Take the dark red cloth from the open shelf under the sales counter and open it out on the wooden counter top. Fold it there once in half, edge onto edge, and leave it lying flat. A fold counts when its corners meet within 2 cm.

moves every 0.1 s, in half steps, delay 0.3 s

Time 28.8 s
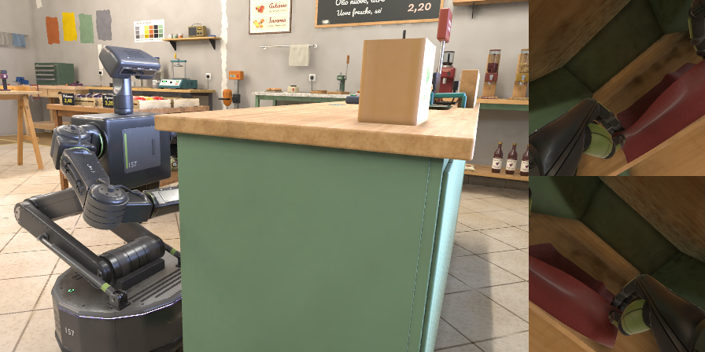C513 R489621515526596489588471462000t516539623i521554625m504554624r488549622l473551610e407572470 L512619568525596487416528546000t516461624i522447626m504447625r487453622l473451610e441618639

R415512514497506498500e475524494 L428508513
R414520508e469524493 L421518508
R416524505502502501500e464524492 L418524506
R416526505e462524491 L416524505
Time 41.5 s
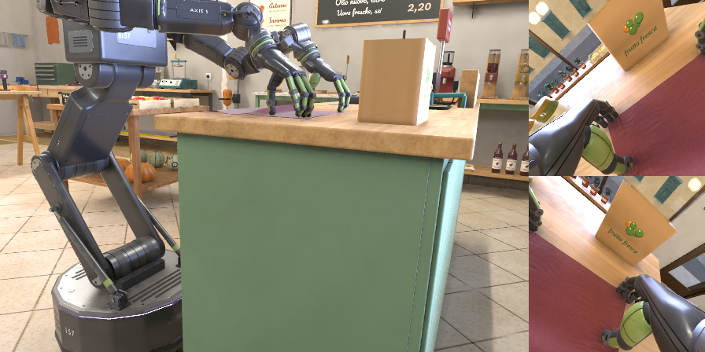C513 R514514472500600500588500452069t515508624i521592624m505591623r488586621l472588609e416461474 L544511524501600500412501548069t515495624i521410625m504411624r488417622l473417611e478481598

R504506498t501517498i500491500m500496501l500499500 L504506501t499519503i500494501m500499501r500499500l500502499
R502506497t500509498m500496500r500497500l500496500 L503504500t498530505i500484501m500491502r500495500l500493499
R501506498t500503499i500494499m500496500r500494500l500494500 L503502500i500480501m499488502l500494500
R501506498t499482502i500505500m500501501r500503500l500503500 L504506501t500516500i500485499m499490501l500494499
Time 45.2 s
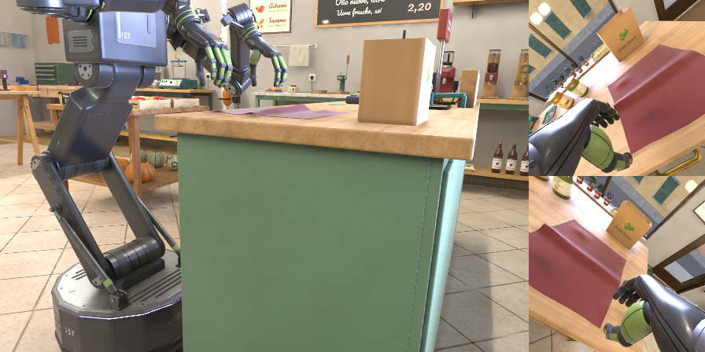C513 R469498494500600500587500451045t515517624i521577625m504577625r488578621l472580610e389456455 L501495551500600500412500548061t515491624i521414625m504414625r488415622l473412609e474496622

L498498503
hold
hold
hold
hold
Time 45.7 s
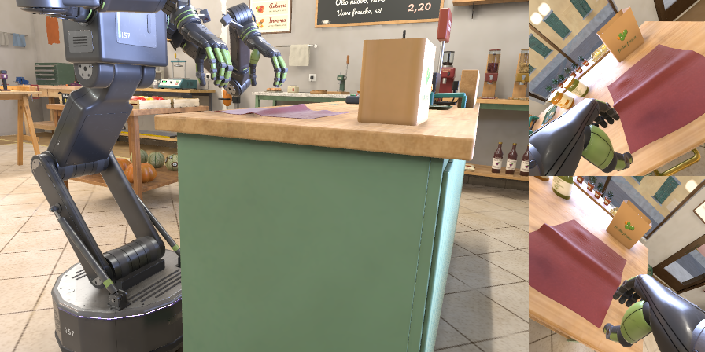C513 R469498494500600500587500451045t515517624i521577625m504577625r488578621l472580610e389456455 L501495551500600500412500548061t515491624i521414625m504414625r488415622l473412609e474496622

hold
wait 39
R488530514500500503500 L488530511500500503500t500495500i500505500m500505500r500504500l500504500
R478560521501500506500 L479560520502500504500i500511500m500510500r500510500l500510500
R479562520502500504500 L481564521502500504500i500505500m500506500r500505500l500506500
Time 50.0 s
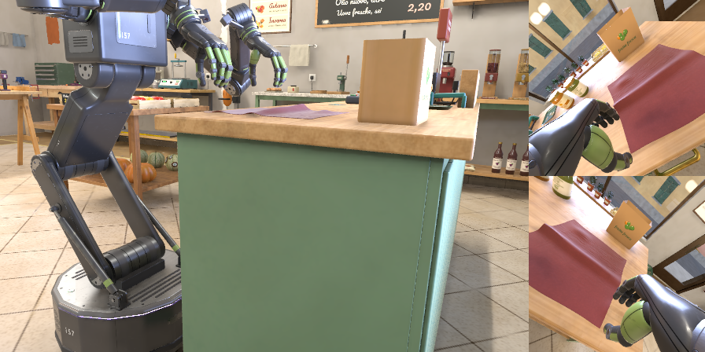C513 R469498494500600500587500451045t515517624i521577625m504577625r488578621l472580610e389456455 L501495551500600500412500548061t515491624i521414625m504414625r488415622l473412609e474496622

R486548512 L488548514t500496500i500505500m500505500r500505500l500503500
R494534505502500501500 L494534505502500501500t500496500i500503500m500503500r500503499l500502500
R498524503 L496526502t500496500i500503500
R500512500e502500501 Lt500499500i500501500m499500500
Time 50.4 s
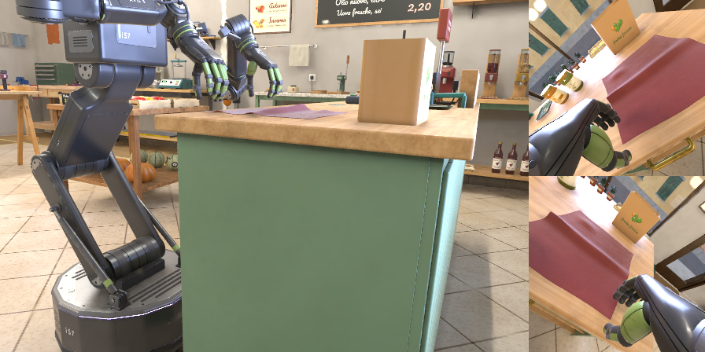C513 R466508497498600501587503452045t515517624i521577625m504577625r488578621l472580610e389461456 L498505554498600501412498548049t515487624i521422625m504422625r488422622l473420609e469501628

L499504502t500492499i500504499m500502499
Lt499500500i500501500m499500500r500501500l500501500
Lt500493499i500504500m500502500r500506500l500506500
Lt500502501i500498501m500500501r500500501l500500499
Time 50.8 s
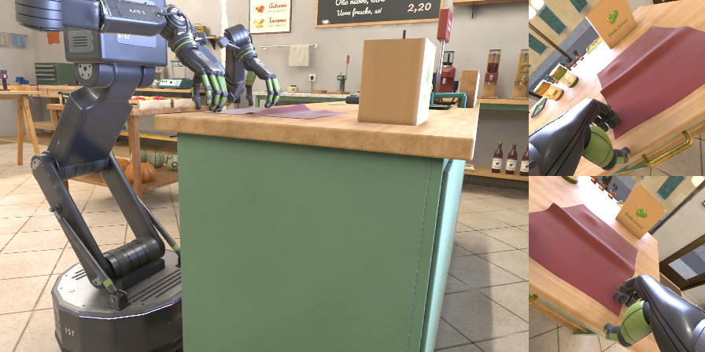C513 R465514497497600502587503452045t515517624i521576625m504576625r488578621l472580610e388463456 L497511554497600502412497548043t515483624i521425625m504425625r488424621l473422609e467503630

Lt500501500l500499500
L500498500i500497500m500499500r500496500
Rm501501500
Rm501502501 Li500498500
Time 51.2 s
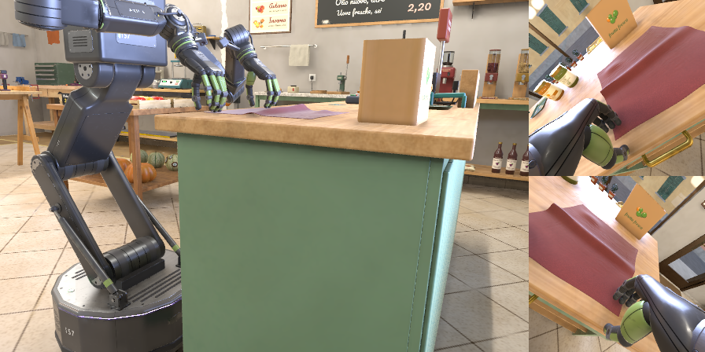C513 R465514497498600502587503452044t515517624i521576625m504576625r488578621l472580610e388463456 L497511554497600502412497548037t515479624i521427625m504426625r488428621l473426609e467503630

Ri500501501 L500498500
Rm500502501
hold
Ri501502500 L499500502i500501500
R497504500 L499504502
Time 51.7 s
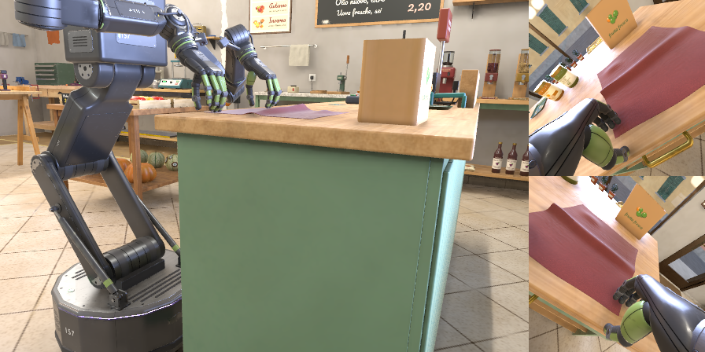C513 R465513497498600502587503452044t515517624i521576626m505577625r488578621l472580610e388463456 L497511554497600502412497548041t515481624i521424626m504425625r488424621l473423609e467503630

R497506500 L499508502
hold
hold
R487504508i500502500m499501501 L487504508
R476504513 L475504514
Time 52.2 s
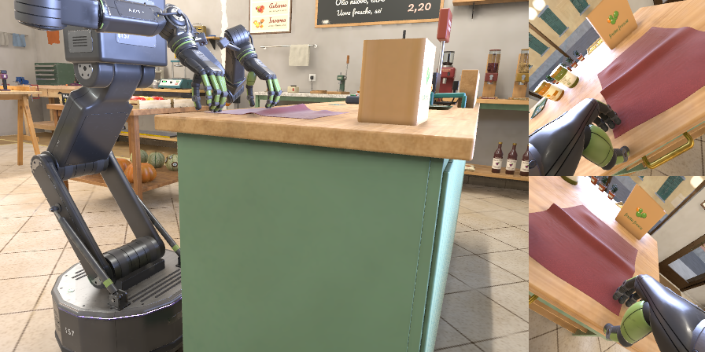C513 R465514497498600501588502452045t515517624i521576626m505577625r488578621l472580610e388463456 L498511554498600501412498548041t515481624i521425625m504425625r488424621l473423609e466503630

R469504517 L467504519
R466506518500500500500 L465504519500500500500e491506520
R466510518492500487500i500499500 L463508521494500488500
R467514516486500475500m500499500 L466512520487500474500
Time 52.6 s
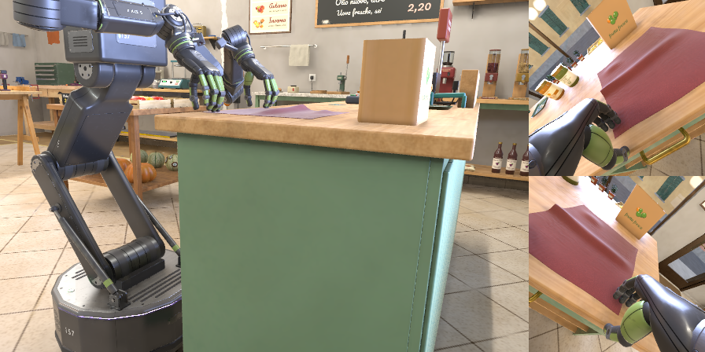C513 R463513499498600501587502452047t515517624i521579626m504578626r488578621l472580610e388463456 L495511556498600501412498548041t515481624i521424626m504425625r488424621l473423609e466504632

R467516516483502469500i500498500 L467514519484500467500
R471516514481502467500i500499500m500497500 L469514517482500466500i501503499
R475516512481502467500e485534507 L472514515482502466500
R478516511482502466500m500496500 L476514513482502466500m500501500
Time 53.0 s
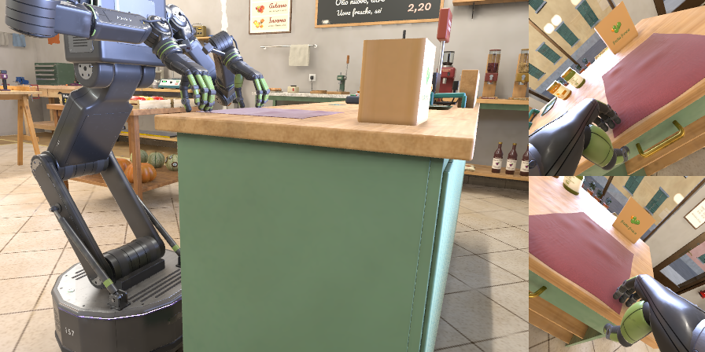C513 R457515502511599494587487452047t515517624i521578626m504580626r488578621l472580610e384466455 L489513559511599494413513547042t515481624i521423626m504424625r488424621l473423609e461506639

R483516510482500466500m500495500 L480514511480500466500
R486514510482500466500m501495499 L481514509480500466500i500501500m500502500
R489514505482502466500m501494499 L485512507481502465500e454498548
R492514504482502466500i500499500 L489512505481502465500i499501500e458496539
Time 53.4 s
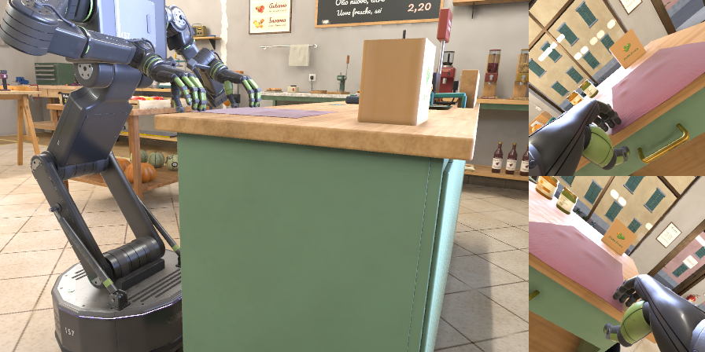C513 R454517503533593481581462455047t515517624i521577626m504580626r488578621l472580610e380474457 L485515561533593483419537544041t515481624i522425625m504424625r488424621l473423609e451509652

R494514501481502465500m500495499 L492512504481500465500m500502500e459500530
R498514499481500465500 L493512503481500465500i499500500m500501500
R500514497481500465500e503528519 L497512500481502465500i500500501
R501512498481502465500e497534522 L498512499481502465500i500500501m500499500
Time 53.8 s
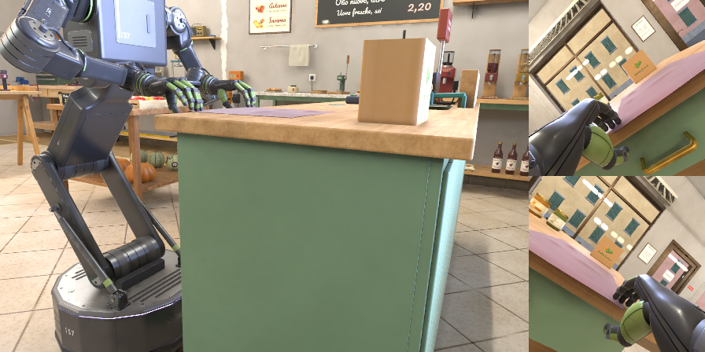C513 R453519504557576468566434463045t515517624i521577626m504577626r488578621l472580610e378482460 L484517562558575468434566536040t515481624i521426625m504425625r488424621l473423609e441509662

R504512498481502465500e483544527 L501512498482500466500
R502512497481502467500e476546527 L502510497483500469500i500499500
R501508498488500479500m500498500e483528517 L502506497488500479500
Rm500499500
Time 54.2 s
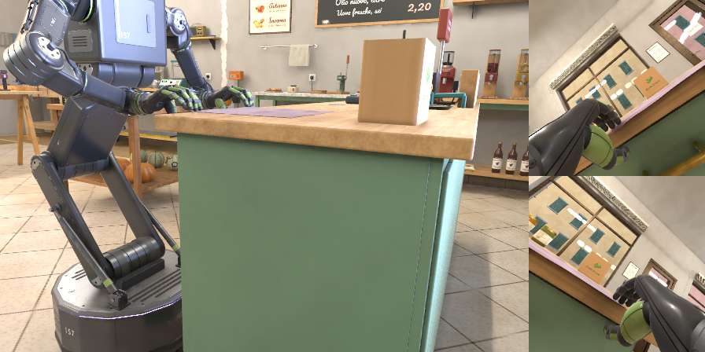C513 R453521504574553459546415474044t515517624i521577626m504575625r488578621l472580610e377489464 L484519562575553459454585525041t515481624i521425626m504425625r488424621l473423609e434510665

R501500498
Li500501500
Rt500502501i500497500m500496500r500498500l500499500 Lt500498500i500503500m500502500r500502500l500501500
R501494498t500505500i500494500m500495500r500495500l500496500 L500494500t500496500i500506500m500505500r500505500l500504500
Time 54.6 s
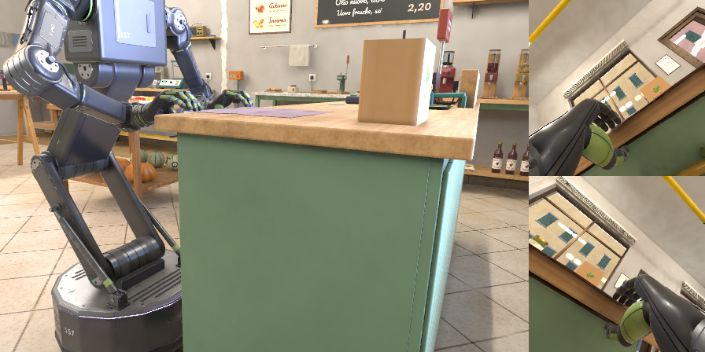C513 R454522504580540456535408481044t515517624i521577626m504576625r488578621l472580610e374495468 L485519561580540456465592519041t515481624i521424626m504424625r488424621l473423609e433511664

R503488495 L503488500t500496500i500506500
R505488496t500505500i500494500m500495500r500495500l500496500 L504486498t500496500i500506500m500505500r500505500l500504500
R503490500t500504500i500494500m500495500r500495500l500496500 L501488498t500497500i500506500m500505500r500505500l500504500
R500490500t500504500i500494500m500495500l500496500 L497492500t500497500i500506500m500505500l500504500
R497492500t500504500i500494500m500495500r500496500l500496500 L496494502t500497500i500506500m500505500r500505500l500505500
